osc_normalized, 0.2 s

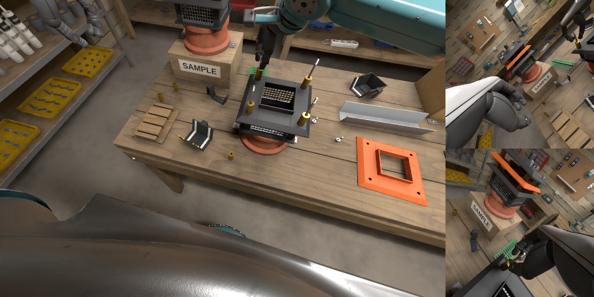R 599 31 228, 1 5 -100, 96 26 2, 14, tips 15 31 124, 25 61 126, 6 60 125. L 440 378 320, 10 -1 -99, -99 9 -10, 21, tips 15 -29 125, 24 -65 126, 7 -65 125. Base. Camera 168 18 513, 45 13 -88, 27 -96 0

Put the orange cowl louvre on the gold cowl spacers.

[0.002, -0.072, 0.194, 0.001, -0.001, -0.021, 0.24, 0.000, -0.063, 0.000, -0.006, 0.064, -0.001, 0.000, 0.068, 0.000, 0.000, 0.000, 0.000, 0.000, 0.000, 0.000, 0.55, 0.000, 0.000, 0.000, 0.000, 0.000, 0.000, 0.000, 0.000, 0.000, 0.000, 0.000, 0.000]
